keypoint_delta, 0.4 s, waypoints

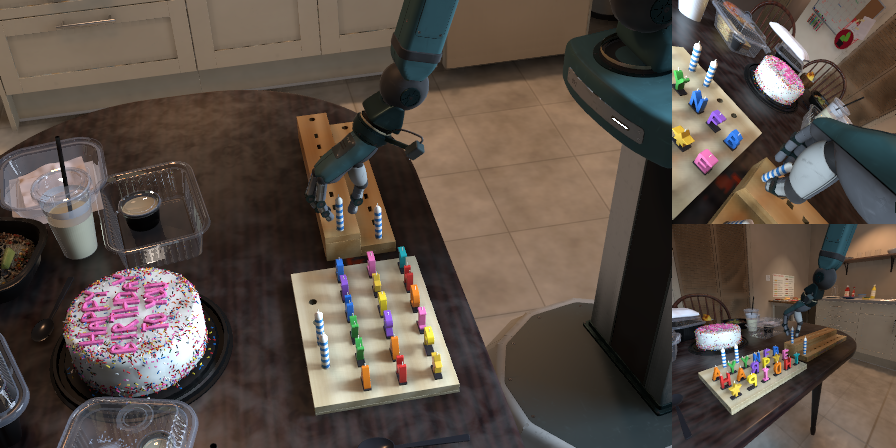R -45 918 1158, -1 100 2, -97 -1 -24, 25, tips 15 27 125, 21 67 126, 4 67 125. Base. Camera 1016, -4 63 77, 100 6 0

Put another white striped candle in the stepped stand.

R500487500495500499504500501t500499500i500501500m500500500
